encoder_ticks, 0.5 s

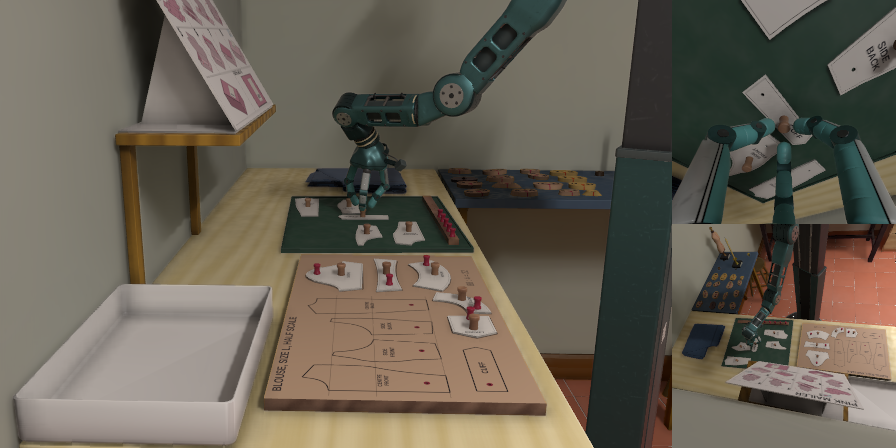R joints -6 32 56 -31 -106 -50, 538 -7 48, 14 -1 -99, 57 82 7, 27, tips 0 -21 152, 19 11 152, -19 11 153. Torso joints 766. Base. Camera -304 1450 455, 52 -81 -27, -84 -54 0
1975,2409,2680,1691,839,1479,27,0,-21,152,19,11,152,-19,11,153,766,0,0,2048

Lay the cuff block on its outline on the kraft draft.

1975,2423,2606,1699,891,1511,10,0,-12,152,12,7,152,-10,6,153,766,0,0,2048
